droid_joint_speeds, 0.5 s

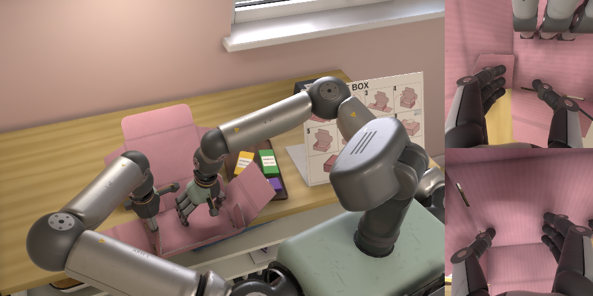R joints 111 -5 -117 85 -62 15 96, 541 81 882, 15 2 -99, 10 99 4, 83, tips 0 -51 145, 23 50 146, 0 49 147, -23 49 147. L joints 112 48 -119 107 -55 2 140, 585 213 891, 28 -20 -94, -94 12 -31, 46, tips 0 33 144, 23 -30 147, 0 -31 146, -23 -32 146. Torso joints 660. Base. Camera -245 496 1920, 64 -39 -67, -49 -87 3

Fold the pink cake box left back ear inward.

[0.00, 0.00, 0.00, 0.00, 0.00, 0.00, 0.00, 0.32, 0.000, -0.002, 0.001, 0.000, 0.000, 0.000, 0.000, 0.000, 0.000, 0.000, 0.000, 0.000, 0.10, 0.01, 0.00, 0.10, -0.18, -0.01, 0.10, 0.53, 0.000, 0.016, 0.001, 0.000, -0.020, -0.001, 0.000, -0.015, -0.001, 0.000, -0.016, -0.001, 0.000, 0.000, 0.000, 0.000]
